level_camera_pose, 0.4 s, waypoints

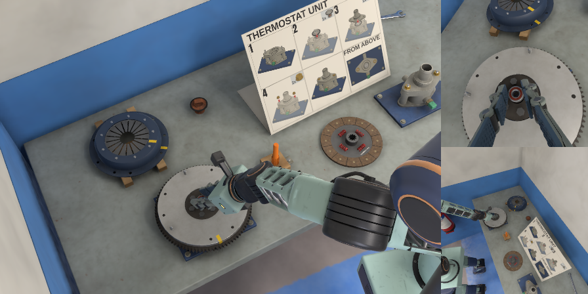R -116 1170 664, -53 78 34, 54 1 84, 27. Base. Camera 1254, -5 82 57, 100 6 0
R471792416447578534554501584027 B500500500

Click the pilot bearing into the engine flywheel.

R471795416447578534554501584016
